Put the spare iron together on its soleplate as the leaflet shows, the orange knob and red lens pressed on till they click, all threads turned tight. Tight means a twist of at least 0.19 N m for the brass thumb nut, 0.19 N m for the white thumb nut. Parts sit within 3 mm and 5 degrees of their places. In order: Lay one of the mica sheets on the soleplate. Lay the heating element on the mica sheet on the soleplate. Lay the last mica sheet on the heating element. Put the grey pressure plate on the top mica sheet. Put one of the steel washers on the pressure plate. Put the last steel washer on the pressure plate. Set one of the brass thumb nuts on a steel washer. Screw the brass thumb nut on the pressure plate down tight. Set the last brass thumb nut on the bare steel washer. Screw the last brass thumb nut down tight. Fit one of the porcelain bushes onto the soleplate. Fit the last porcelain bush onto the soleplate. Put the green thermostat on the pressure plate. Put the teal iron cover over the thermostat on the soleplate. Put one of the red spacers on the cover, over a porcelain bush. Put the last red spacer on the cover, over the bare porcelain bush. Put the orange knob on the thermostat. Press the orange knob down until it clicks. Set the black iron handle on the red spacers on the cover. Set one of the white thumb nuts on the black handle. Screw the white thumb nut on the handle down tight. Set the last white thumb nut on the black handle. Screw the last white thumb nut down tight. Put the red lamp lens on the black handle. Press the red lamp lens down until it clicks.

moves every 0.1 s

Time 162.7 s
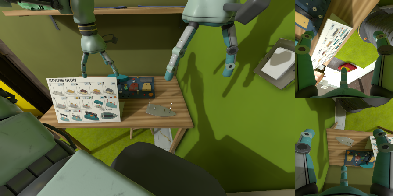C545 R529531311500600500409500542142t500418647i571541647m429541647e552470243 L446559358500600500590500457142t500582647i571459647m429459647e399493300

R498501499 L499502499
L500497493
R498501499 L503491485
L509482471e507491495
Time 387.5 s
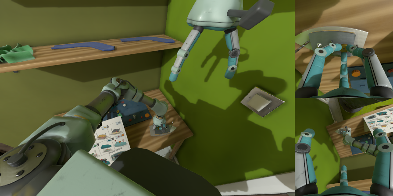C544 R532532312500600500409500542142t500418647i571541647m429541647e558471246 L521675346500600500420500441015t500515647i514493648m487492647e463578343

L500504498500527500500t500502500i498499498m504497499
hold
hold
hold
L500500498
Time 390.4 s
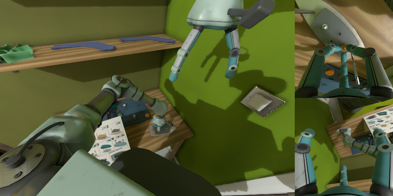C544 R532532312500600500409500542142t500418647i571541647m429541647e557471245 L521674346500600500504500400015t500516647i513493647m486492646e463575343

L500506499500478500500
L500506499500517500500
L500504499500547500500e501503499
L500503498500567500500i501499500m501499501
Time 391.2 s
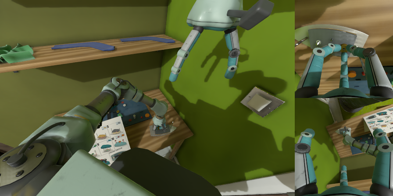C544 R532532312500600500409500542142t500418647i571541647m429541647e558471246 L521675346500600500426500433015t500515647i514492646m487493646e463578343

L501497498500524500500t500500501i499501501m501492502
L501497499500484500500
L501498500500453500500t500501499m498506498
L500500499500434500500m498507498e506490502
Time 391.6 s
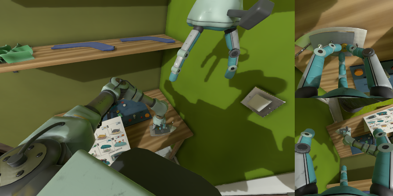C544 R532532312500600500409500542142t500418647i571541647m429541647e557471246 L521674346500600500426500432016t500515647i514492647m488488648e462577343

L500500499500427500500m499505499
L500500499500425500500
L500500499500429500500
L499504499500450500500
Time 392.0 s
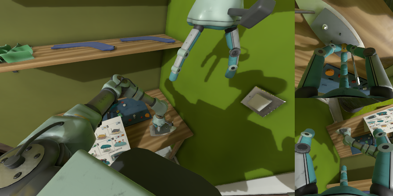C544 R532531312500600500409500542142t500418647i571541647m429541647e557471245 L521674346500600500504500400015t500516646i513492647m487493647e464574343

L500506499500478500500
L500506499501517500500
L500503499501548500500m500499500
L500503498500567500500m500498500
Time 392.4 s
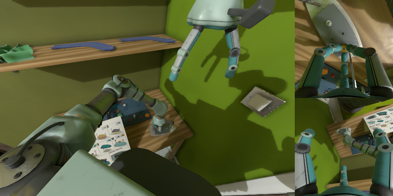C544 R532532312500600500409500542142t500418647i571541647m429541647e558471246 L521675346500600500503500400015t500516646i513492647m486494646e464575343

L501503498500574500500t500499501m501495501
L501503498500576500500i501501499m502493500
L500502498500573500500m502493501
L499500499500552500500m503495500
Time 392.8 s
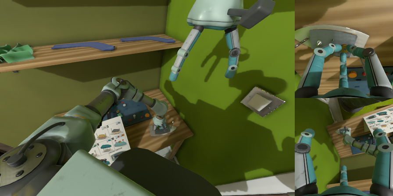C544 R532532312500600500409500542142t500418647i571541647m429541647e557471246 L521675346500600500426500433016t500515647i513493646m487488647e463578343

L499497500501523500500m502501500
L499497500501484500500t500501500i500500501m500505500e503491502
L500498500501454501500t500502500m499505500
L500500499500434500500
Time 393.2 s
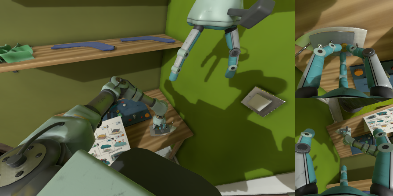C544 R532532312500600500409500542142t500418647i571541647m429541647e558471246 L521674346500600500426500433015t500515647i514493647m488491647e463576343

L500500499500427500500m499502500
L500500499500425500500t500499500
L500500499500429500500
L500504498500450500500
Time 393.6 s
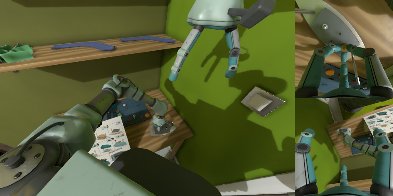C544 R532531312500600500409500542142t500418647i571541647m429541647e557471245 L521674346500600500504500400015t500515647i514493647m487493647e464574343

L500506499500478500500
L500506499500517500500
L500504499500547500500m500499500
L500504498500567500500t500501499
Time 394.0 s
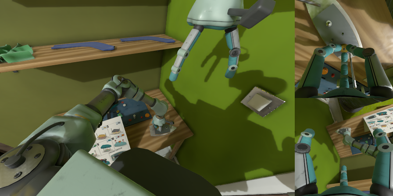C544 R532531312500600500409500542142t500418647i571541647m429541647e558471246 L521675346500600500504500400015t500515647i514493647m486494647e464575343

L500503499500574500500m501496500e498505499
L500503499500576500500m502493500
L500502498500573500500m502491501
L500499498500552500500i500502499m501495500
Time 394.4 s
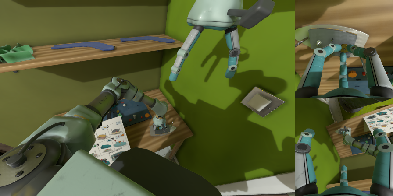C544 R532532312500600500409500542142t500418647i571541647m429541647e557471246 L521675346500600500426500433016t500516646i513492647m488488646e463577343

L499496498500523500500t500500501m500501500
L500496499500484500500
L500498499500454500500i500499500m499505500
L500500499500435500500t500499500
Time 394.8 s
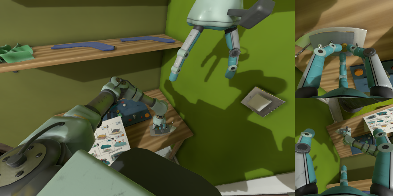C544 R532532312500600500409500542142t500418647i571541647m429541647e558471246 L521674346500600500426500433015t500516647i513493646m487490647e462577343

L500501499500433500500e506492501
L500503499500452500500
L500505499500479500500
L500505499500516500500
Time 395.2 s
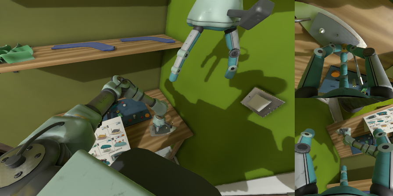C544 R532532312500600500409500542142t500418647i571541647m429541647e557471246 L521675346500600500478500402014t500515647i513492646m487492647e464575343

L500504499501546500500
L500503498501566500500t500501500m500500501
L500503498500569500500m500498501
L500503498500550500500i501500501m501497501
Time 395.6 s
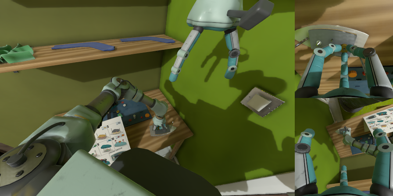C544 R532532312500600500409500542142t500418647i571541647m429541647e558471246 L521675346500600500425500433015t500516647i513492646m486494647e463577343

Lm502495501
L500503498500509500500i502502502m503494500
L500502499t500499500i503503502m504496499
hold
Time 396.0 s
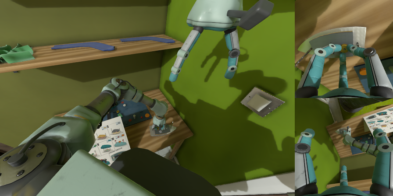C544 R532532312500600500409500542142t500418647i571541647m429541647e558471246 L521675346500600500412500452017t500516647i514492648m488489647e462578343

L500502499
Li498499499m499503500
L500503499500498500500i499499499m499502500
L500503499500491500500t500501500i500499500m499500500
L499504499500471500500t500503500i502499500m498498500
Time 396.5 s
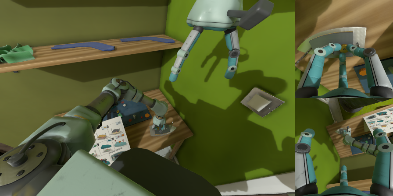C544 R532532312500600500409500542142t500418647i571541647m429541647e558471246 L521675346500600500414500449017t500516647i515493648m488488647e462578343

L499504499500451500500t500504500i503498500m496498500
L499505499500435500500t500505500i504497500m495498500e506496501
L500505499500430501500t500507500i506495499m493499500
L500504499500428501500t500505500i503497499m495501500
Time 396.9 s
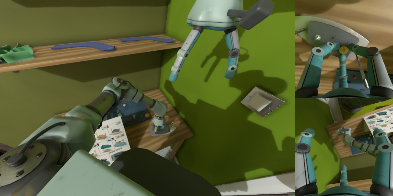C544 R532532312500600500409500542142t500418647i571541647m429541647e558471246 L520677346500600500463500407028t500522646i519490648m483486647e464577343

L500503498500432500500t500502500m497502500
L500502498501452500500t500499500i499500500
L500501498501475500500
hold
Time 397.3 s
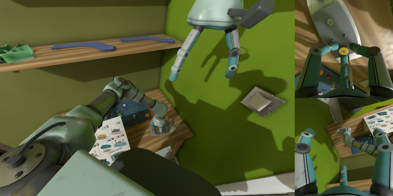C544 R532532312500600500409500542142t500418647i571541647m429541647e557471245 L520677346500600500525500403031t500523646i521488647m480488647e465576343

hold
hold
Lt500496500i496502500m504503500
Lt500495500i495503500
Lt500495500i495503500m504503500
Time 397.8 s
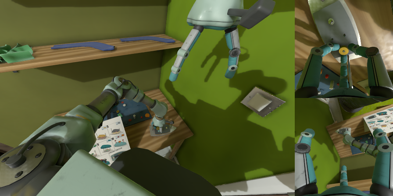C544 R532532312500600500409500542142t500418647i571541647m429541647e557471245 L520677346500600500526500404024t500520646i518490647m483490647e465576343

Lt500499500i497502499m503502499
Lt500494497i491505495m509505495
Lt500489495i485509491m514508492
L500501499t500488494i483510490m516509491
L500503499500502500500i484509491m515508492
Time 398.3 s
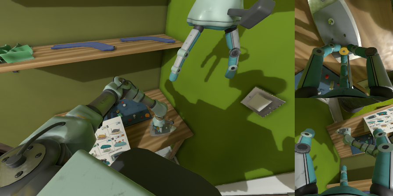C544 R532532312500600500409500542142t500418647i571541647m429541647e557471245 L520677346500600500526500404019t500518646i515491646m485492646e465576343

L500505499500505500500
L500505499500514500500i485509492
L500505499500523500500t500487494i483511490m517509491
L500504499500531500500t500486493i482512489m520510489
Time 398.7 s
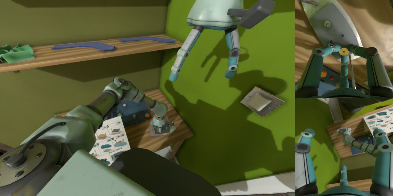C544 R532532312500600500409500542142t500418647i571541647m429541647e558471246 L521678347500600500509500400019t500517646i514491646m484492646e465577343

L500504499500534500500t500484492i480514487m522510487
L500504499500525500500i481514487
L500504499500514500500
hold
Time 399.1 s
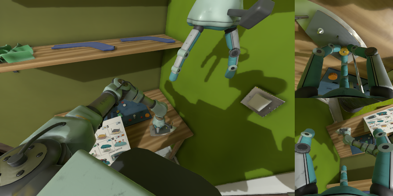C544 R532532312500600500409500542142t500418647i571541647m429541647e558471246 L521678346500600500482500402018t500517646i514491646m484493646e464578343

hold
hold
L499504499500512500500
L499504499500524500500
L500504499500533500500i482515488m523508488
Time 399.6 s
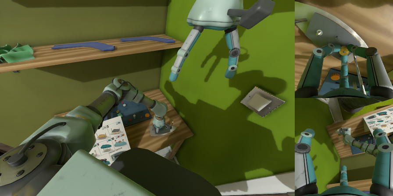C544 R532532312500600500409500542142t500418647i571541647m429541647e558471246 L521678346500600500471500404018t500517646i514491646m484493645e464579343

L500504499501533500500
L500504499501524500500
hold
hold
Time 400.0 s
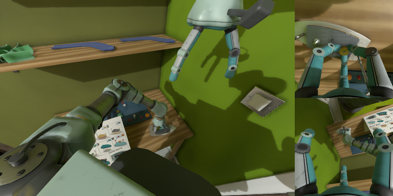C544 R532532312500600500409500542142t500418647i571541647m429541647e558471246 L521678346500600500444500417018t500517646i514491646m484492646e464579343

hold
hold
L500504499500512500500e503499500
L500504499500524500500
L500504499500533500500
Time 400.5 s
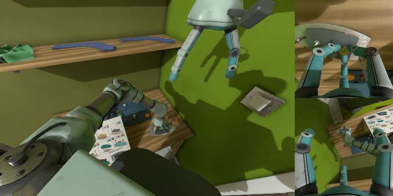C544 R532532312500600500409500542142t500418647i571541647m429541647e558471246 L521678346500600500435500424019t500517646i514491646m484492646e464579343

L500504499500533500500
L500504499500524500500
hold
hold
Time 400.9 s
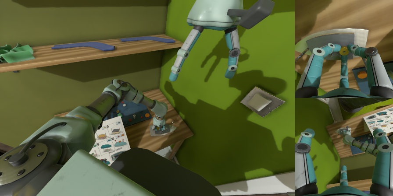C544 R532532312500600500409500542142t500418647i571541647m429541647e558471246 L521678346500600500415500447019t500518646i514491646m484492646e463579343

hold
Lt500483491i483516488m523507487
L500504499501502500500
L500504499500504500500
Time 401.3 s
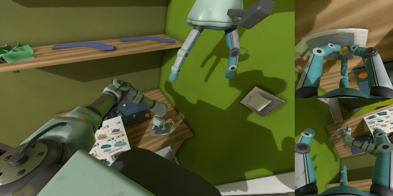C544 R532532312500600500409500542142t500418647i571541647m429541647e558471246 L521678346500600500415500447019t500518646i514491646m484492645e463580343

L500504499500506500500
L500504499500506500500
hold
hold
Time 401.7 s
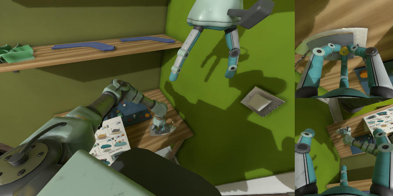C544 R532532312500600500409500542142t500418647i571541647m429541647e558471246 L521678346500600500412500452019t500518646i514491646m484492645e463580342

hold
L500503499500488500500t500491496i491509495m512503495
L500503499500475500500t500501500i499500500m501500500
L500501499500458500500t500501500i501499500m499500500
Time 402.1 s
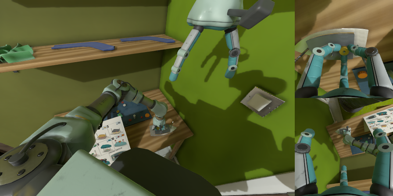C544 R532532312500600500409500542142t500418647i571541647m429541647e558471246 L521678346500600500418500442020t500519646i516492646m484492646e463579342

L500500498500447500500t500502500i501498500m497499500
L500498498500440501500i501497500
L500498498500438500500e505490502
L500498499500438500500
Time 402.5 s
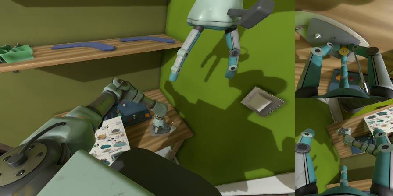C544 R532532312500600500409500542142t500418647i571541647m429541647e557471245 L521677346500600500471500404025t500521646i517490646m482490646e464578342

L500500499500441500500t500501500i502499500m499499500
L500501499500458500500
L500501499500478500500
Lt500501501m499499501
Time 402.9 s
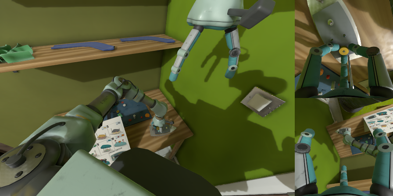C544 R532532312500600500409500542142t500418647i571541647m429541647e557471246 L521677346500600500525500403027t500521646i519489646m481490646e465576343

Lt500501501
Li501500501
Lt500496500i498502500m503501500
Lt500495500i497502500m505502500
Lt500495500i496502500
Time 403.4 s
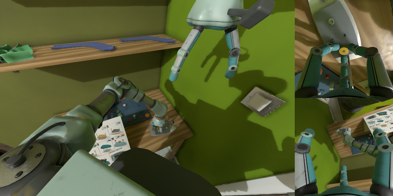C544 R532532312500600500409500542142t500418647i571541647m429541647e557471245 L521677346500600500526500404024t500519647i518490646m482490647e465576343

Lt500499500i496502500m504502500
Lt500494497i493504497m507504496
Lt500488494i487508492m514509491
Lt500485492i483510489m517510489
L500503499501502500500t500488494i487507492m514508492
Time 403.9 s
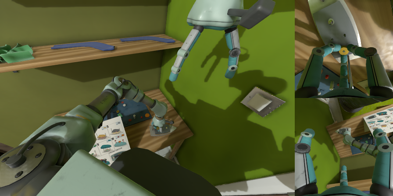C544 R532532312500600500409500542142t500418647i571541647m429541647e557471245 L520677346500600500526499403019t500517646i515492646m485491646e465576343

L500505499501505500500i487507492
L500505499500515500500
L500504499500523501500t500486494i485509492m516510491
L500504499500520501500t500485493i483511490m519511489
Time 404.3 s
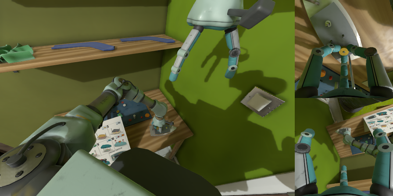C544 R532532312500600500409500542142t500418647i571541647m429541647e558471246 L521678346500600500513500401019t500517646i514490645m484492646e465577343

Lt500483492i482513489m522511487
L499504499500504500500i484514489m523509487
hold
Lt500483491m524508487
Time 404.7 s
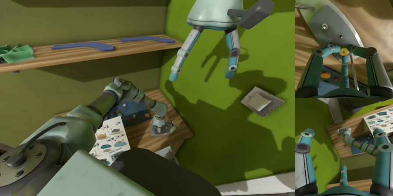C544 R532532312500600500409500542142t500418647i571541647m429541647e557471246 L521678346500600500503500400018t500517646i513490645m483494646e465577343

L499504499500502500500
L499504499500511500500i485515489m524507487
L499504499500520500500
L499504499501519500500i486516489
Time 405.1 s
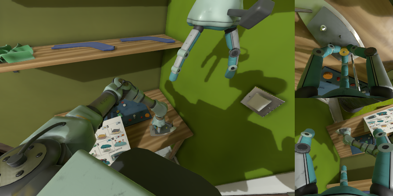C544 R532532312500600500409500542142t500418647i571541647m429541647e558471246 L521678346500600500493500400018t500517646i513490645m483494646e465578343

hold
Lm525506487
hold
Li487517490m525505487
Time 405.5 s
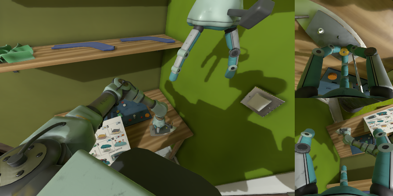C544 R532532312500600500409500542142t500418647i571541647m429541647e558471246 L521678346500600500484500401018t500517646i513490645m483494646e465578343

L499504499500503500500
L499504499500512500500
L499504499500520500500
L499504499500519500500t499483492i486517489m525506487
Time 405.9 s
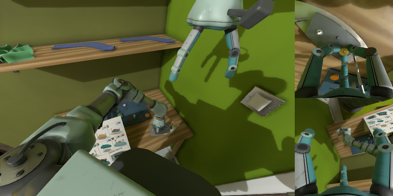C544 R532532312500600500409500542142t500418647i571541647m429541647e558471246 L521678346500600500474500403018t500517646i514491645m484492646e464578343

hold
hold
hold
hold
L500504499500509500500
